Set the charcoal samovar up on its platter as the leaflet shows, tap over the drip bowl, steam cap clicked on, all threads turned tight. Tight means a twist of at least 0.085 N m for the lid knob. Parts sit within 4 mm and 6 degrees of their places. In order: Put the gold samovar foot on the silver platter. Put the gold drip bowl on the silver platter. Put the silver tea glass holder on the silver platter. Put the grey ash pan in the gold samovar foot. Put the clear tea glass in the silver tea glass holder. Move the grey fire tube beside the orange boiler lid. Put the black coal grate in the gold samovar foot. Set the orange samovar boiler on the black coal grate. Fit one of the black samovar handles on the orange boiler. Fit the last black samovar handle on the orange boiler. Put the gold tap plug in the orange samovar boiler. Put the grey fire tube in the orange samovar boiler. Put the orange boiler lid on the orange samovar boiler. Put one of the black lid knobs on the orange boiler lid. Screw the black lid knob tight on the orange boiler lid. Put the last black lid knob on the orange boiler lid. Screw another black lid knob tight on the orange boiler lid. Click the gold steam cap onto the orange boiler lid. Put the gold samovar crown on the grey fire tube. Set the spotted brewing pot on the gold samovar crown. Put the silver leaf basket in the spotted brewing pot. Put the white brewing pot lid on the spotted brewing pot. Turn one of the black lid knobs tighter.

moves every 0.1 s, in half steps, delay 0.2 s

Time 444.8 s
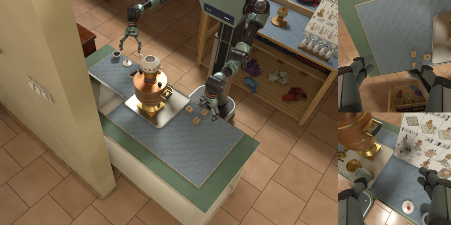C553 R446851649486579441402498521101t500441646i512559647m488558647e500808749 L565839507500600499444501583093t500555645i512445646m488446647e609798573

R465556581508528499500t500510501i500492501m500491501
R467554578508528499500t500501500i500499500m500499500
R467556580508530499500t500506500i500495500m500495500
R467554578508530499500t500497499i500500499m500501499
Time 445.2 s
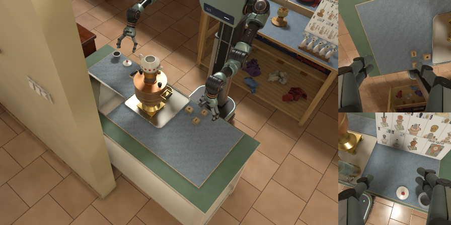C553 R437864666475583450409497541089t500447647i512554647m488553647e501801757 L565839507500600499444501583093t500555645i512445646m488446647e609798573

R467554578508528497500t500500499i500499500m500498500
R465556581508530497500t500507500i500494500m500493500
R467556578508530499500t500501500i500499500m500499500
R468552574508528499500t500504500i500496500m500496500
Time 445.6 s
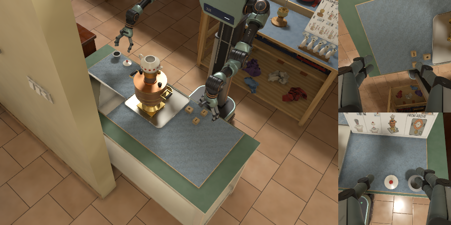C553 R430875682468586460418496558089t500447646i512553647m488552647e502800759 L565839507500600499444501583093t500555645i512445646m488446647e609798573

R473544565506524499500t500498500i500500499m500502500
R480534551506518499500
R488522534504512500500i500501500
R496508515
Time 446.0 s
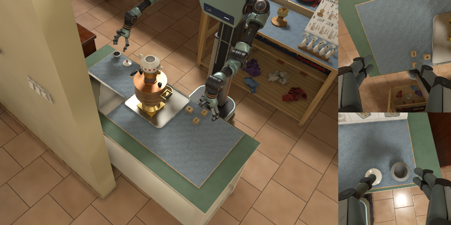C553 R422887698462588472432494573083t500449646i512550646m488549647e505805758 L565839507500600499444501583093t500555645i512445646m488446647e609798573

hold
hold
hold
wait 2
R502496500
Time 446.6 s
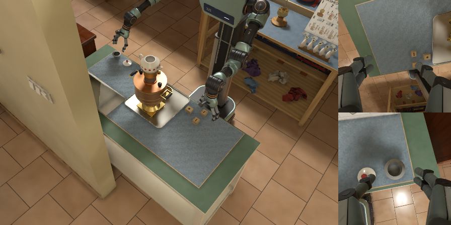C553 R421888700461588473434494575084t500449646i512551647m488550647e505806757 L565839507500600499444501583093t500555645i512445646m488446647e609798573

hold
R502496500
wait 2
R491522495
R482546488502502500500
R482552482
R482544484
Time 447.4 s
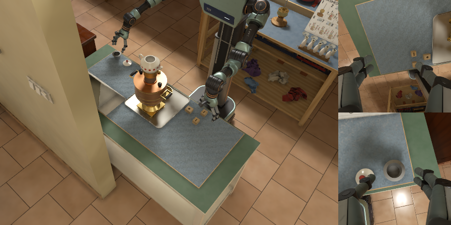C553 R419893699461588474434494575084t500449646i512551647m488550647e506812751 L565839508500600499444501583093t500555645i512445646m488446647e609798573

R487534489500500502500
R493522495
R498510498
hold
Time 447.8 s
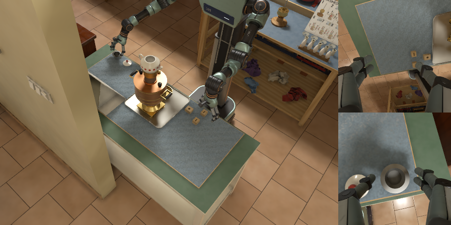C553 R416901696461588474434493575084t500449646i512551647m488550647e506817742 L565839507500600499444501583093t500555645i512445646m488446647e609798573

hold
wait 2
R504498500t500505500i500496500m500497500
Rt500512500i500488500m500489500
Ri500488500m500489500
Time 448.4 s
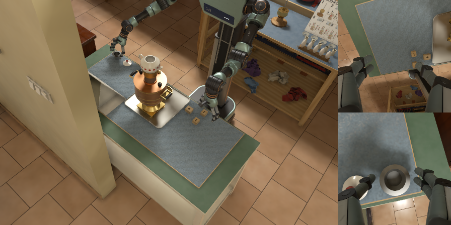C553 R415902695461588474434493575083t500450646i512550647m488550647e505818740 L565839507500600499444501583093t500555645i512445646m488446647e609798573

Ri500489500m500489500
Rt500504500i500495500m500495500
Rt500499500i500499500m500500499
Rt500503499i500499499m500498499
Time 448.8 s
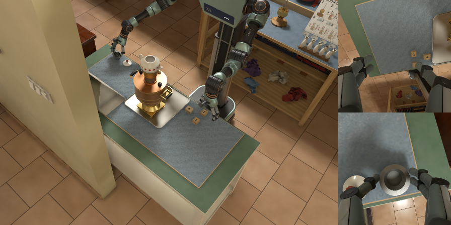C553 R415902695461588474434493575062t500459646i512537647m488540647e505818740 L565839507500600499444501583093t500555645i512445646m488446647e609798573

Rt500505499i500497500m500496500
Rm500496500
Rt500506499i500496500m500493500
hold
Rm500492499
hold
R504494500i500499500
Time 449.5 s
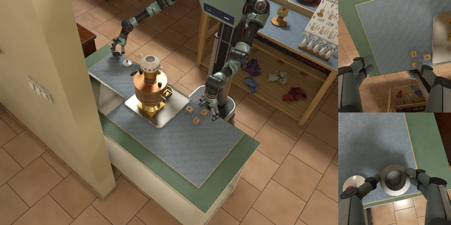C553 R415902695461588474434493575057t500462645i512533646m488540647e505818740 L565839507500600499444501583093t500555645i512445646m488446647e609798573

R504478500498498500500
R505460493
R515448472500498500500
R524442449
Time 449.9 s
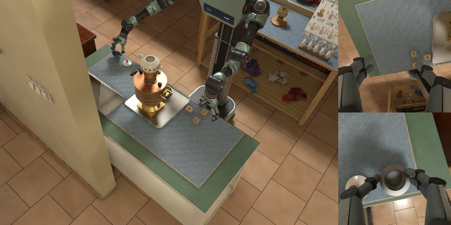C553 R416898695461588473434493575057t500462645i512532646m488539647e505816743 L565839507500600499444501583093t500555645i512445646m488446647e609798573

R530434432500496500500
R534430426500494500500
R533430424500494500500
R535428421
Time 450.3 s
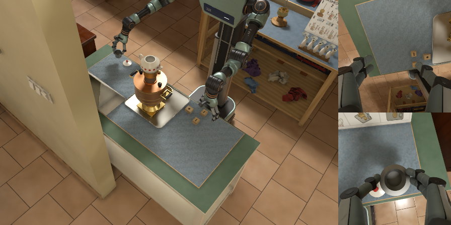C553 R421887683461588473432493573057t500462645i512532646m488539647e506815745 L565839507500600499444501583093t500555645i512445646m488446647e609798573

R535428421500496498500
R533430424500494498500
R533430424500494500500
R535428421500494500500
